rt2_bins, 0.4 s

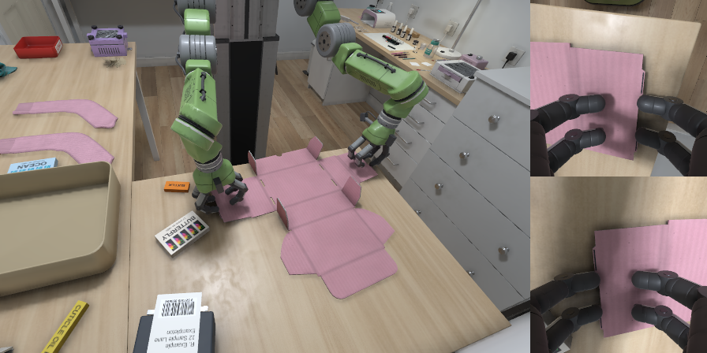R 538 -245 13, -1 18 -98, -6 98 18, 28, tips 18 -24 133, 18 20 131, -18 20 131, -18 -25 132. L 507 213 13, 1 -18 -98, -7 98 -18, 28, tips 18 24 133, 18 -20 130, -18 -20 130, -18 25 133. Base. Camera 972 -339 566, -63 30 -71, 35 93 8

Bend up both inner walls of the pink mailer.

0 129 119 126 128 128 128 217 128 131 127 128 128 128 128 128 128 128 131 126 128 137 126 128 128 128 216 129 126 127 128 128 128 128 128 128 128 125 126 128 128 128
